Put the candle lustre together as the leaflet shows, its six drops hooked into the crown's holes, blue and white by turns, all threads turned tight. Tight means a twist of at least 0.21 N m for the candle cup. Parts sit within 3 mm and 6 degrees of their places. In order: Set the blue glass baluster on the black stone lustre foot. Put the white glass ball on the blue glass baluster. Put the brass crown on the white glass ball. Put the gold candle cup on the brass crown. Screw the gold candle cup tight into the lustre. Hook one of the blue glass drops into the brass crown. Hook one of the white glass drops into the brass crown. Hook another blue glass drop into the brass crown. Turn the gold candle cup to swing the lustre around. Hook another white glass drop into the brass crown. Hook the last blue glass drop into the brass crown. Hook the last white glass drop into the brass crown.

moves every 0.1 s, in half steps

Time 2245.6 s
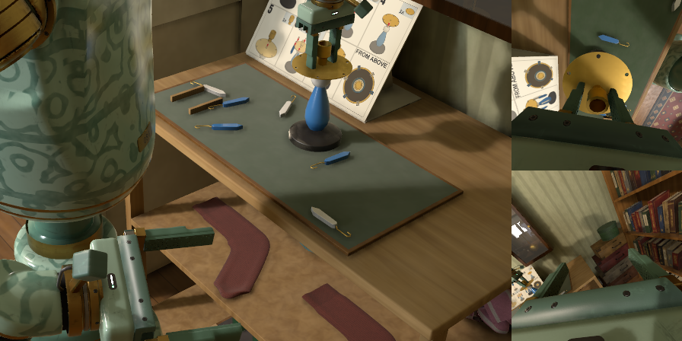C535 R498645409595507531529525408110e376632409 L537689621500600499420500440039e491582642

L500500500500500500461
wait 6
L500502500
hold
hold
L500502500500500500515
hold
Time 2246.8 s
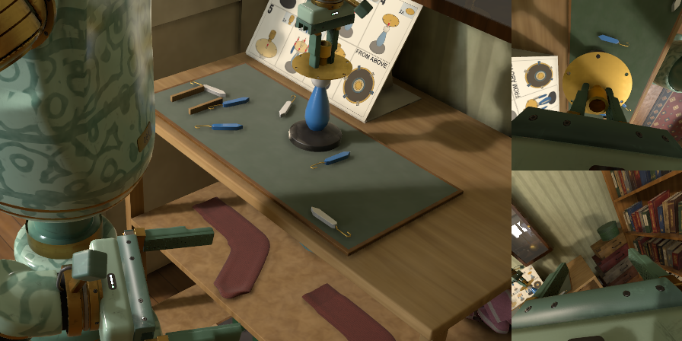C535 R498645409595507531529525408110e376632409 L537689621500600499420500440031e491582642

L500500500
hold
hold
L498500500500500500460
L498500500500500500460
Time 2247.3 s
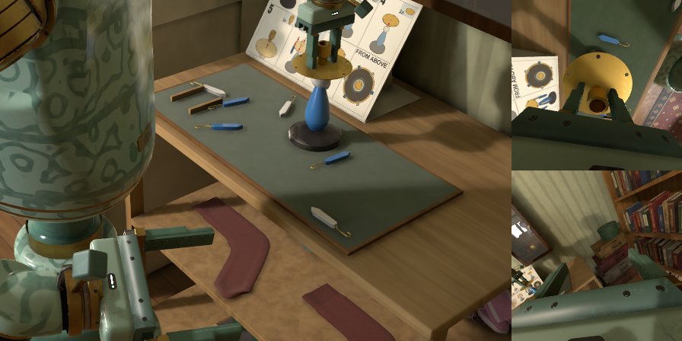C535 R498645409595507531529525408110e376632409 L537689621500600499420500440033e491582642

L500500500500500500467
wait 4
L500502500
hold
hold
L500502500500500500515
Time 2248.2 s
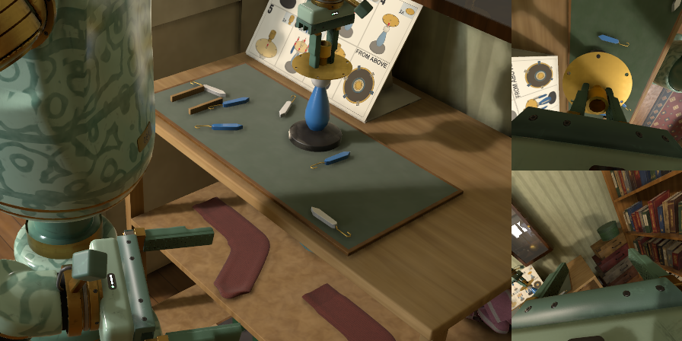C535 R498645409595507531529525408110e376632409 L537689621500600499420500440029e491582642

L500500500
hold
hold
L498500500498500498460
L500500500498500498460
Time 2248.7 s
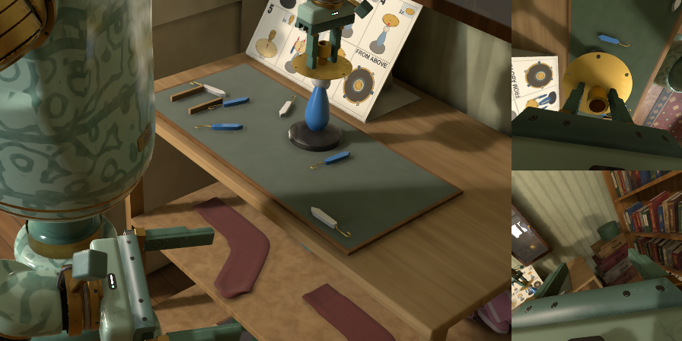C535 R498645409595507531529525408110e376632409 L537689621500600499420500440044e491582642

L500500500500500500460
L500500500500500500490
L500500500500500500490
L500500500500500500490
